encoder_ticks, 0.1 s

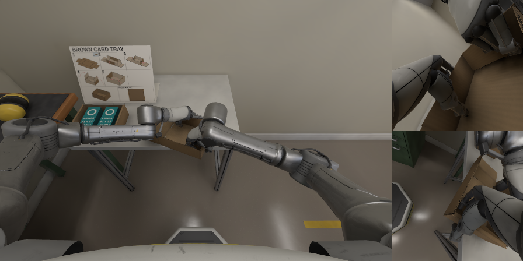R joints 38 27 -57 115 45 -86 10, 495 -19 29, -11 -29 -95, 38 88 -31, 27, tips 15 21 122, 17 80 124, 6 47 79, -11 43 72. L joints 53 45 -85 91 21 4 26, 653 26 42, 36 -38 -86, -15 88 -45, 70, tips 9 8 133, 16 -109 135, 7 -47 80, -11 -43 71. Torso joints 757. Base. Head 0 52. Camera 125 2 649, 62 0 -79, 0 -100 0
2486,2352,1398,3352,2555,1064,2161,27,15,21,122,17,80,124,6,47,79,-11,43,72,2649,2556,1079,3082,2286,2091,2343,70,9,8,133,16,-109,135,7,-47,80,-11,-43,71,757,0,0,2048,2049,2640

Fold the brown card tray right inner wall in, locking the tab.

2496,2348,1394,3337,2575,1053,2149,26,15,21,122,17,81,124,7,46,82,-11,43,71,2637,2542,1072,3051,2290,2123,2333,54,10,5,134,22,-98,138,7,-46,80,-11,-43,71,756,0,0,2048,2049,2640
